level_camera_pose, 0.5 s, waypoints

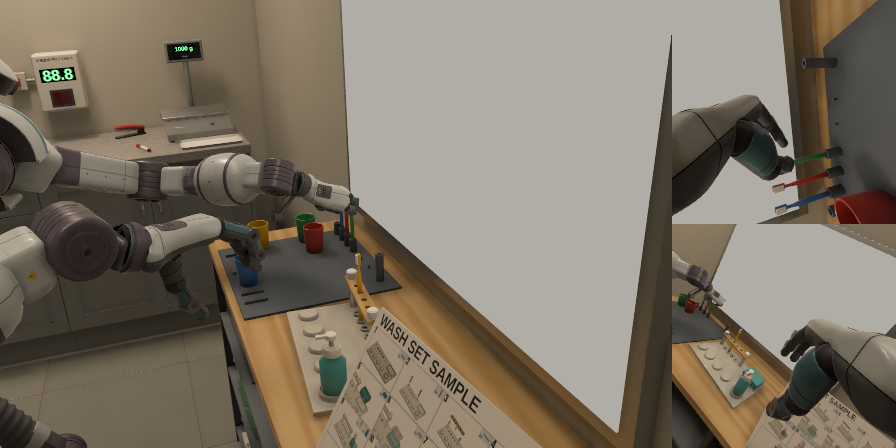R -191 415 845, 34 89 31, 67 -46 58, 85, tips 21 5 153, 33 111 155, 9 111 154. L -11 601 1657, 26 57 78, -95 0 32, 8, tips 21 -38 153, 24 -78 155, 9 -55 93. Base. Camera 762, -2 36 93, 100 5 0
R452604461534589531567454558085t500500500i500500500m500500500 L497650664526557578405500532008t500500500i500500500m500500500 B500500500

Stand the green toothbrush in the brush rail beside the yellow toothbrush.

R452604461534589531567454558086m500501500 L502660677526557578405500532013t500503500i499497500
